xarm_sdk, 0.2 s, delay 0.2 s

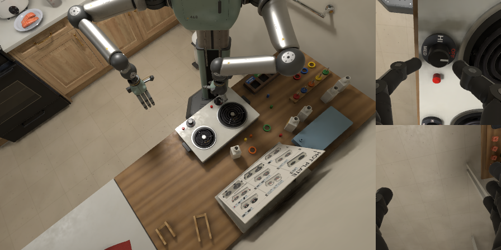R 388 -342 183, 0 0 -100, 78 62 0, 115, tips 0 -67 145, 23 66 147, 0 66 147, -23 66 147. L 331 69 119, 0 -3 -100, 70 72 -2, 37, tips 0 27 145, 23 -103 129, 0 -28 147, -23 -103 129. Base. Camera 964 122 1204, -38 -17 -91, -13 98 -13
right.set_servo_cartesian([387.8, -342.4, 182.9, 179.9, 0.0, 128.6])
right.set_gripper_position(773)
right.move_thumb(0.0, -66.7, 144.8)
right.move_index(23.0, 65.5, 146.7)
right.move_middle(0.0, 65.7, 146.7)
right.move_ring(-23.0, 65.5, 146.9)
left.set_servo_cartesian([330.6, 68.6, 118.6, -178.6, 1.1, 135.9])
left.set_gripper_position(250)
left.move_thumb(0.0, 26.5, 144.9)
left.move_index(23.0, -102.6, 129.1)
left.move_middle(0.0, -28.2, 147.1)
left.move_ring(-23.0, -102.9, 128.9)
base.move(0.0, 0.0, 0.0)

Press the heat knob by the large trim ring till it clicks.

right.set_servo_cartesian([387.9, -343.2, 182.6, 179.9, 0.0, 128.6])
right.set_gripper_position(775)
right.move_thumb(0.0, -66.8, 144.7)
right.move_index(23.0, 64.9, 146.6)
right.move_middle(0.0, 66.3, 146.9)
right.move_ring(-23.0, 64.6, 146.8)
left.set_servo_cartesian([329.6, 67.6, 121.5, -179.6, 0.1, 135.9])
left.set_gripper_position(248)
left.move_thumb(0.0, 27.0, 145.3)
left.move_index(23.0, -102.8, 129.5)
left.move_middle(0.0, -28.1, 147.2)
left.move_ring(-23.0, -102.2, 129.0)
